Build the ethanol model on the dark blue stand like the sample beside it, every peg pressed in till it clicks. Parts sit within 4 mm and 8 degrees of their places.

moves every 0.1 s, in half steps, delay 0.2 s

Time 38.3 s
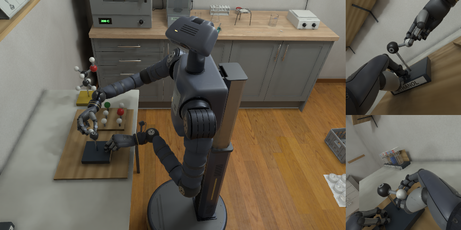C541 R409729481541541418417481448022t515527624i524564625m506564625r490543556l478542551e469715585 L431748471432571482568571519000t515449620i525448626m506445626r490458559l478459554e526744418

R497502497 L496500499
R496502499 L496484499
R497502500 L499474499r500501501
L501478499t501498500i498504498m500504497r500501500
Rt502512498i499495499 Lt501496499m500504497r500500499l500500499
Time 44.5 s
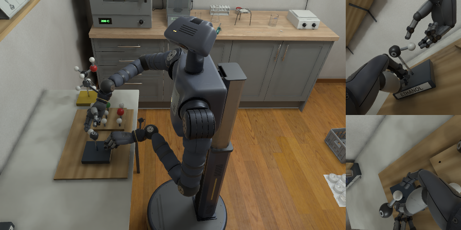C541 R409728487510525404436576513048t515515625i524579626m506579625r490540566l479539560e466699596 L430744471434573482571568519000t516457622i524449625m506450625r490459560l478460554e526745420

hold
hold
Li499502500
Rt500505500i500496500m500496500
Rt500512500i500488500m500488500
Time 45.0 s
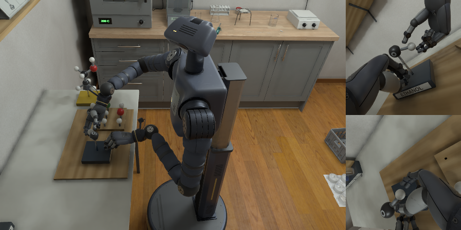C541 R410729483511523403436576511050t515514625i524580626m506580625r490540566l479539560e466701594 L430744471434573482571568519000t516457622i525449625m506450625r490459560l478460554e526745420

Rt500512500i500488500m500488500
Rt500512500i500487500m500488500
Rt500503500i500498500m500498500
Rt500505498i500496499m500497499r500500499l500501499
Rt501509497i499495498m500497498r500500497l500500497
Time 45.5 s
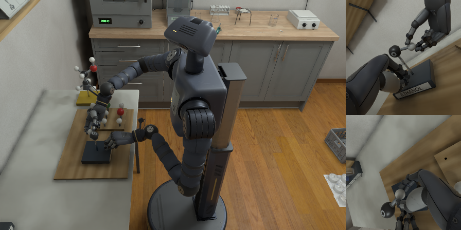C541 R410729483511523403436576511024t515527625i524566626m506566625r490540566l479539560e466701594 L430744471434573482571568519000t516457622i524449626m506450625r490459560l478460554e526745420

Rt501511497i499494498m500495498l501500497
Rr500500497l501500497
Ri499494499r500500497l501501497
Rr500500497 Li499503499
Rr500500497l500500498
Rr500500497l500500498
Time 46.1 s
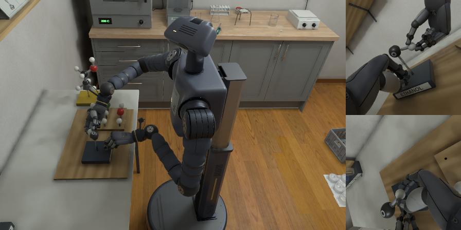C541 R410729483511523403436576511022t515528624i524565625m507565624r490540562l479540555e466701594 L430744471434573482571568519000t516457622i524449626m506450625r490459560l478460554e526745420

hold
L497504500
Rr499501498l500501498 L494510500
L499514501e494500495
L504520501
Rr500501499l500501499 L504526501
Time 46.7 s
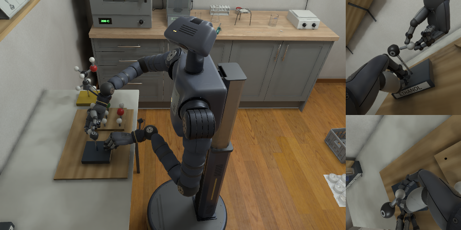C541 R410729483511523403436576511022t515528624i524565626m507565624r490541558l479540552e466701594 L430745471434573482571568519000t516457622i524449626m506450625r490459560l478460554e526745420

L503530500t501499500m500503499l501500501
L500536500t501498499i498506497m499505497r500500499l501500500
Rr500502499 L499542499t500502501i498507498m499507498
L499542499
Lt500503502
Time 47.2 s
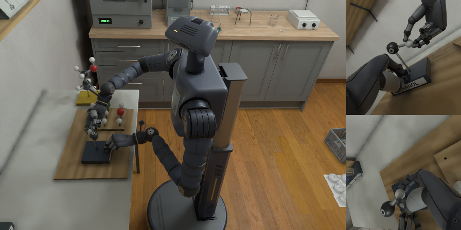C541 R410729484510523403436576511022t516529624i524566626m507565624r490542556l478542551e466701594 L431748471432571482568570519000t516451620i525447626m506446626r490459560l479460555e526745419

hold
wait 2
R495500493t501519494i499488496m499491497r500499501l500500501 L496542496t500503502r500500501
R495496490t502532487i498482494m499485494 Lr500500502l500500501
R501494487t504537483i497478492m499482492r500500501 Ll500500502
R505494486t504537482i496478491m499481491 Lr500501502
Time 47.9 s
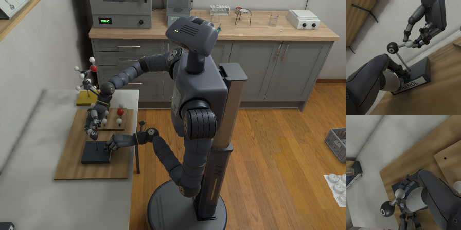C541 R410729484510523403436576511021t516529624i524566626m506565624r490543556l478542551e465701594 L431748471431570482568571519000t516450620i525447626m506446626r490459560l479460554e526745418

R507492480t504536483i496477491m499480491r500501499
R510490477l500500499
R514488475t505533484i495475490m500479490
R514486475t505534483i494477492m500480491
hold
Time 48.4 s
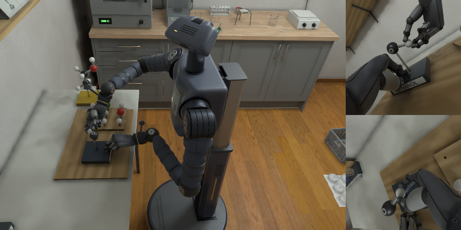C541 R410728483509524403436576513018t515534623i527567626m505566625r490543556l478542551e465701593 L431748471431570482568571519000t515450620i525447627m506445626r490460562l479460556e526745418

hold
R506492481
R499496489 L496538496
R498500493 L496522496
R494502497 L496502496
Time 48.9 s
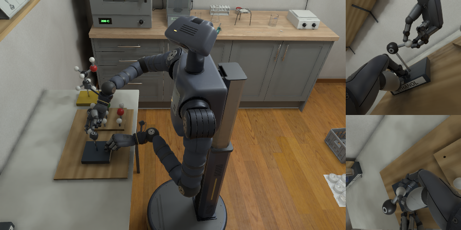C541 R411727483509525404436576514017t515537622i525571626m503567625r490543556l478542551e465701594 L431748471432571482568571519000t515450620i525447627m506445626r490460562l479460556e526745418

R494502500 L496486496
R496500502 L497476497
R497500503t504534482 L501478499t501498500i498505498m500504497
Lt501496499
Lt501494498i498505497
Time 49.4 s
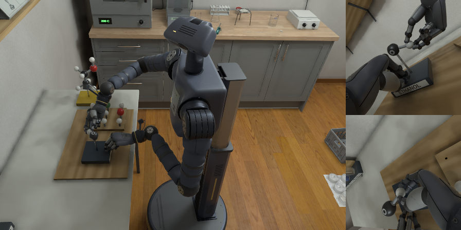C541 R410728483511523403436576511017t516535623i525569626m503565625r490543556l478542551e465701594 L430744471434573482571568519000t515455622i524450626m506451626r490460562l479460556e526745420

Lm500504497
Lt501493497i498506497m500506496r500499499
L500502500t502491497l500500499
L496506499t501499500i499502499m500503498r500500497l501499498
L491512498t500502500i500501499m499501499r500500497
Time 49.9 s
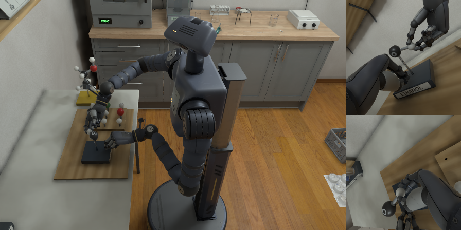C541 R410728483511523403436576511017t515535623i525568626m503565625r490543556l478542551e465701594 L430744471434573482571568519000t515455622i524451625m506450625r490459562l479460556e526745420

L497516500i500501500l500500498
L506520503i501500500m499501499r499499500l500500499e500498494
L507526501t500501500l500500501
R501500499 L503532500t499503501r500500501
R506498497 L503540500t500494497i498507497m499509496r500500501
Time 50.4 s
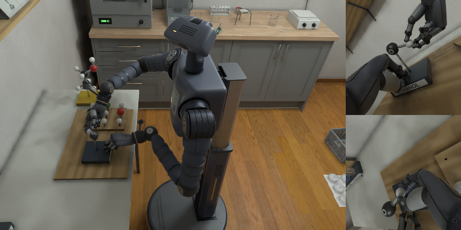C541 R409728484511523403436576511017t515535623i525568626m503565625r490543556l478542551e465701594 L430747471434573482570569519000t515453621i525449626m506449626r490459559l479460554e526745419

R507496495 L500548500t500499500i498506498m500508497
R507496490 L499550499t500504502i498505498m500508498r500500501l500501501
R509492484 Lt501504502r500501502
R512490478
R514488472 Lt501504502l501500501
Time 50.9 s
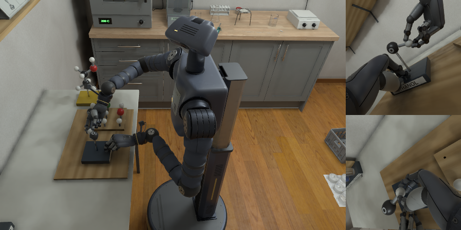C541 R411727483509524403436576513017t516536623i525570626m503566625r490543556l478542551e465701594 L431748471431570482568571519000t515449620i526448626m505445626r490459561l478460555e526744418

R517486472t504530484i495472491 Li497506498m501510498
R518484471
hold
hold
R509492478
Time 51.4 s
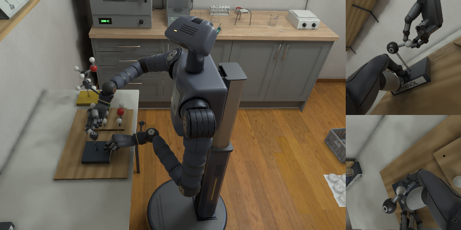C541 R412727483508526404436576515016t516540621i525574627m502568626r490543556l478542551e465701594 L431748471431570481567571519000t515449620i525448626m506445626r490460563l479460556e527745418

R504496487 L496544499
R501498493 L496526499
R497500497e499492504 L496504499
R494502500 L496486499
R496502502 L499474499
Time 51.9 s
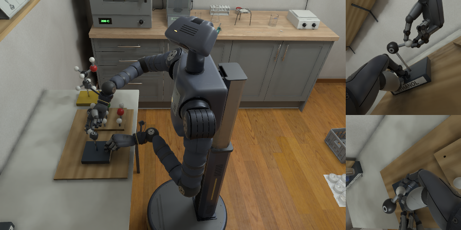C541 R411727483509524403436576513016t516539622i525572627m502567626r490543556l478542551e466701594 L431748471432571481569570519000t515450620i525448626m506446627r490460563l479460557e527745419

R499500501t505532482i497475491m503481491 L501476499t501499501i499503499m499504497
Lt501497500i499503499m499504497
Lt502496499i498504498m500505496
Lt502496499
Lt502495498m500507496r500499499l500500499
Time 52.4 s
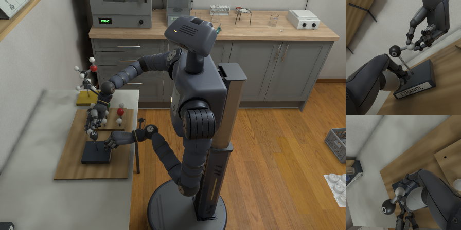C541 R411727483511523403437576511016t517536622i527569626m504565626r490543556l478542551e465700595 L430744471434573482571568519000t514453622i524450626m506449626r490460563l479460557e526745420

R500500500500500500500 Lt502493498i498506498
Lt502492497i498506497m499508495
Lt502492496i499506497m498508495r500500499
Lt502493496i499506497m498507496
R500500500 Lt502492495i499507497m498509495l500500499
Lt502491495r500500499
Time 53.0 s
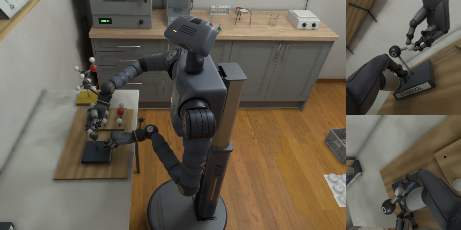C541 R411728483511524403437577512016t517536622i527569626m504565626r490543556l478542551e465700595 L430744471434573482571568519000t515452622i524450625m506448626r490459562l479460556e526745420

Lt502491495
Lt502490495i497506498m501508496
Rt504532483i494478493m501482492 Lt502490494i497507497r500499499
Rt501517494i497489498m501491497 Lt501496497i499503499m501504498r500499500
Rt500499500i501500500m500501500 Lt499516503i501487503m502487502r500500502l501500502
Rt500498500i501501500m500502500 Lt499536504i503468504m500471503r499499503l501501504
Rt500498500i500503500m500503500 Lt498541504i502465503m499467502r499499503
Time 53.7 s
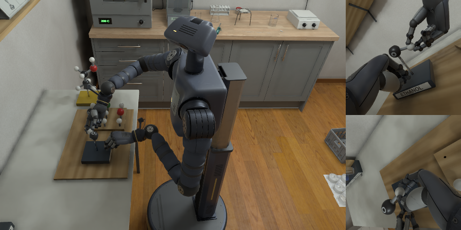C541 R411728483511524403437577512016t517536622i526570627m504565626r490543556l478542551e465700595 L430744471434573482571568519000t515451619i525452625m504451625r490458560l478460555e526745420

Rt500497500i500503500m500504500 Lt499529501i501477499m501475500r500500502
Rt499489501i499507499m500508500r500498502l501499502 L501504501t500522501i497490498l500500502
Rt499486501i498505499m501510499r500499504l500499503 Lt500522501i497497498m502496499r500501501l500500501
Rt499488501i497503499m502505499r500498507l501497504 Lt501523501r500501501
Rt499493501i498499500l501499505 Lt501525501
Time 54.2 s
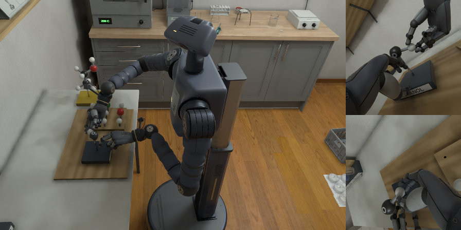C541 R411727483511523403437577511027t517530623i527574627m504571626r490543556l478541551e465700595 L430743471434573482570569519045t514477622i527417627m505416627r490458564l479461559e526745420

Rm501499500r500500504 Lt501527501i499500499r500501501
R498496511r500500502l501500503 Lt501528501m500501500r500501501
R496490529499500501500i499499499r500500502l500500502 Lt502529500i499501499m500501499
R493482537498496511500l500500502 Lt501531499
R495474538497488524500r500499502 Lt501533498
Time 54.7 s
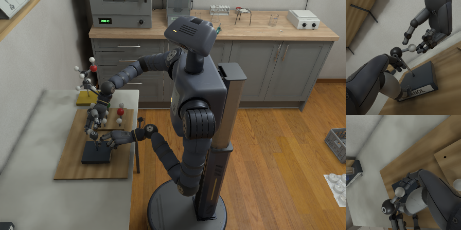C541 R411727484511523403437577511043t515518625i524576626m506576625r490541564l479539557e466700595 L430742471433572482570569519049t515480623i524416626m506415626r490460565l479461559e525745420

R497468524498480538500l500500501 Lt500534497
R497464506495474550500 Lt500534496
R498464493494472557500 Lt500535495
R498466493497474560500
R497468503502478564500 L512508505t500532496
